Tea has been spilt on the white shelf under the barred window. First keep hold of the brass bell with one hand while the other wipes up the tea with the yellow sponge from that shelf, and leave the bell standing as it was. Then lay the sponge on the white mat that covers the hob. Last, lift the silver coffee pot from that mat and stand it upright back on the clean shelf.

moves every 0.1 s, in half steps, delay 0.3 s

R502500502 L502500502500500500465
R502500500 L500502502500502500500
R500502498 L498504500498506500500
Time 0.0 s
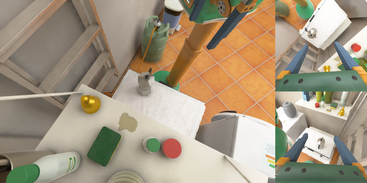C569 R517559386497554416400506507080e502566463 L540561312500600499531499405080e562524352

R499506494 L493506497496512503500e489504506
R497510492498502500500 L489508496494518503500
R494512489 L483514493493526505500e484506513
R491516483496502503500 L476520492491534506500e482506515
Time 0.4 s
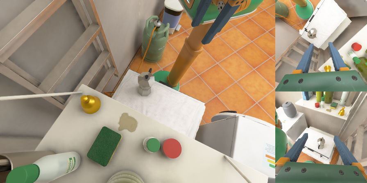C569 R517560386497554416400506507080e502567462 L539562312500600499528499404045e562524353

R488520478496504503500 L470524489489542506500e483506517
R486524476496504503500 L464526488487550508500e488504516
R485528470496504501500 L459528486485554508500e488506516
R482530466494506501500 L459528486483556509500e488506514
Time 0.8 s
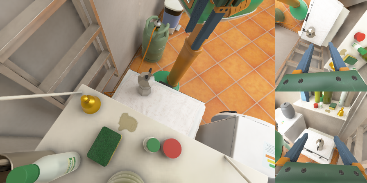C569 R515563382496553415400505508080e501569462 L534566310496600493506494400045e558525355

R480530467494506503500 L457528485481558509500e486508512
R480532467494506503500 L457526485481558507500e487508508
R480532465494506503500 L457522485479558506500
R478532463494506503500 L455520487477558506500
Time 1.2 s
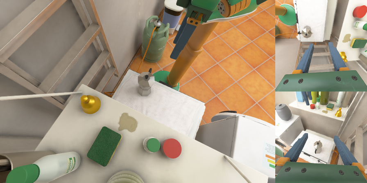C569 R511569375492550414401504512080e500574460 L525572307486598486466482408045e556526359

R478534463494506503500 L455518487476556504500
R480534465494506503500 L457516487474554502500e490506500
R480532465494506503500 L457514485472556503500e490506500
R478532465494506501500 L457510485472554501500
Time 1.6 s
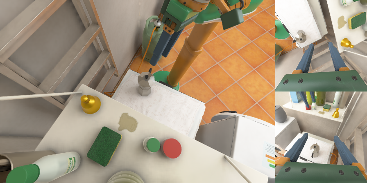C569 R506577367488546412401503515080e500580457 L514577303475595479432468434045e554527360

R478532465494506501500 L457508487470552501500
R478534465494506503500 L457506487469552499500e489508498
R478532465494506503500 L457502487467552497500
R476532467494506503500 L455500487465552498500e487508494
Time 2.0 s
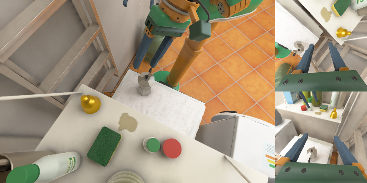C569 R501584359484543411402502519080e500587453 L505580299466590473413459474045e552528359

R478534467494506503500 L457498487465550498500e487508494
R478534465494506501500 L457496487463550496500e488508490
R478532465494506501500 L457494487461548494500e487510492
R478532467494506503500 L457492487461546494500e488510490
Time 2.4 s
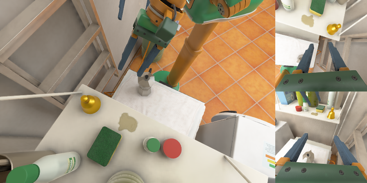C569 R496591351480539410402501522080e501593449 L495581296456583467410461520045e550530359

R479532469496506503500 L459492486461544494500e488510488
R481528473496506503500 L462492488463542496500e486512488
R484524476496504503500 L466492491467536495500e484512490
R487522480496504501500 L470494493473530496500e484514488
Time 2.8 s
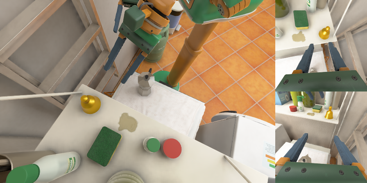C569 R491599343476535409403500525080e504599444 L485580292447575461423477560045e548532357

R490518485496504501500 L470504489479522497500e479520483
R492512489 L467520483486516498500e472530476
R495508493498502500500 L469526483e472532476
R495506495 L478522487498504500500e477528481
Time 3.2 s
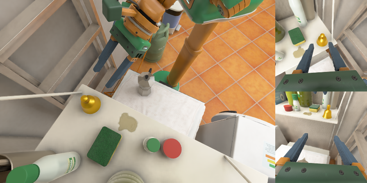C569 R488604337473532409404500528080e506603440 L477579290440569459441495580045e545534355

L491512495e486518490
L500502502e495510497
hold
hold
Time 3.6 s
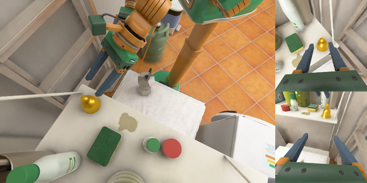C569 R486606335472531409404500529080e507604438 L470584286438568460446500584045e540540351

L503500504
hold
hold
R503500504 L503500504
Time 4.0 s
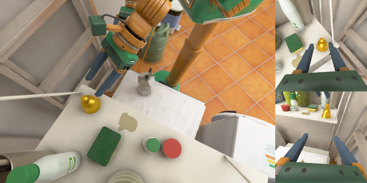C569 R487606335472531409404500529080e507604438 L470584286438567460446500584045e540540351

hold
hold
hold
hold
